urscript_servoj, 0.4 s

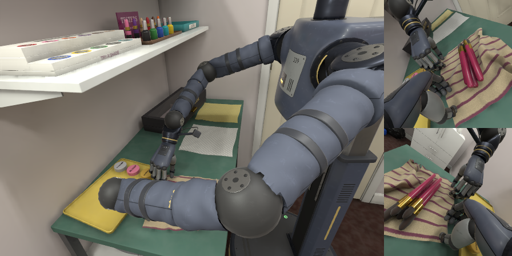R joints 69 18 -100 82 72 -33 1, 521 60 476, 0 2 -100, 38 92 2, 27, tips 15 26 125, 21 68 125, 4 68 125, -13 69 122, -28 71 109. L joints 66 39 -89 64 -60 62 93, 555 201 475, 0 -2 -100, 12 99 -2, 32, tips 15 -23 124, 21 -70 125, 4 -70 125, -13 -71 122, -28 -73 110. Torso joints 729. Base. Camera 368 624 1021, 8 -86 -50, -100 -6 -6
servoj([1.2115, 0.3190, -1.7484, 1.4263, 1.2516, -0.5815, 0.0153]) # right
rq_move(182) # right
set_thumb([0.015, 0.026, 0.125]) # right
set_index([0.021, 0.068, 0.125]) # right
set_middle([0.004, 0.068, 0.125]) # right
set_ring([-0.013, 0.069, 0.122]) # right
set_little([-0.028, 0.071, 0.109]) # right
servoj([1.1516, 0.6854, -1.5472, 1.1216, -1.0516, 1.0753, 1.6146]) # left
rq_move(170) # left
set_thumb([0.015, -0.023, 0.124]) # left
set_index([0.021, -0.070, 0.125]) # left
set_middle([0.004, -0.070, 0.125]) # left
set_ring([-0.013, -0.071, 0.122]) # left
set_little([-0.028, -0.073, 0.110]) # left
set_torso([0.729])
set_base([0.000, 0.000, 0.0000])

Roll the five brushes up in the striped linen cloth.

servoj([1.2094, 0.3158, -1.7486, 1.4184, 1.2566, -0.5796, 0.0083]) # right
rq_move(180) # right
set_thumb([0.015, 0.025, 0.124]) # right
servoj([1.1463, 0.6792, -1.5470, 1.1085, -1.0511, 1.0740, 1.6061]) # left
set_little([-0.028, -0.073, 0.109]) # left
set_base([0.000, 0.000, 0.0001])
